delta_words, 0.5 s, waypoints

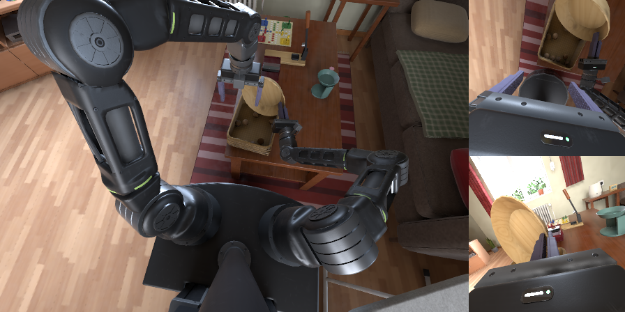R 227 773 592, -3 3 100, 99 12 3, 5. L 20 560 456, 0 100 0, 99 0 -17, 110. Camera 1439, 0 92 39, 100 0 0

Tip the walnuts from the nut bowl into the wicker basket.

R up 1 tipaway 0 close 5 L right 0 tipaway 0
